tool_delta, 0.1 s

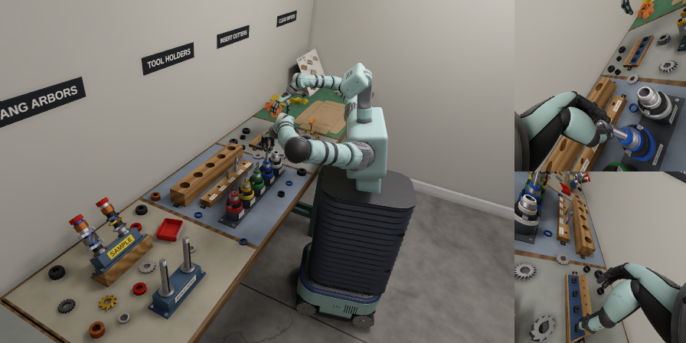R 180 800 1850, 0 100 0, -96 0 -29, 62, tips 13 2 105, 20 77 105, 6 77 105. L 95 811 1436, 0 100 0, 67 0 -74, 8, tips 13 -27 105, 21 -47 106, 6 -49 105. Base. Camera 1002, 3 55 84, 100 -6 0

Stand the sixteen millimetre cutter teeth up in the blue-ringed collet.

R500500500500500500501t500499500i500501500m500500500 L499500505500500500492t503487496i498508497m499506497 B500500500
